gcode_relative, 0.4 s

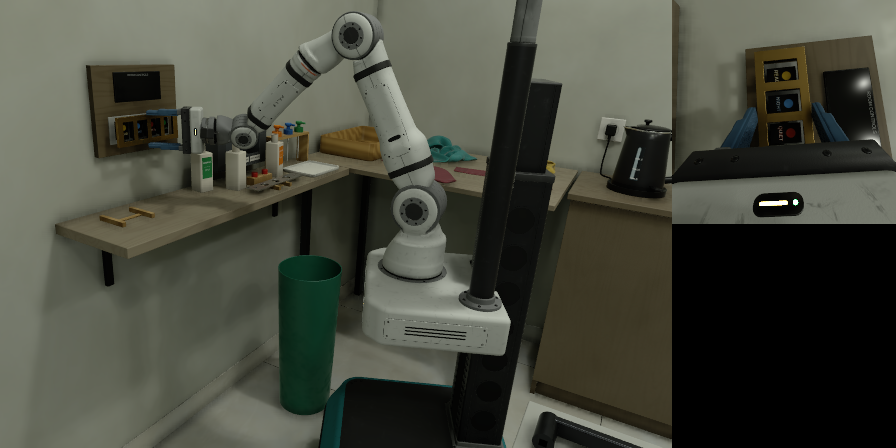R 723 -85 996, 98 17 -1, 2 -1 100, 69. Base. Camera 179 1183 1231, 6 -94 -33, -100 -8 6

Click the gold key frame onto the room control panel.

G91 G1 X2.5 Y-1.3 Z-0.1 A-0.2 B-0.2 C0.0 S58.0
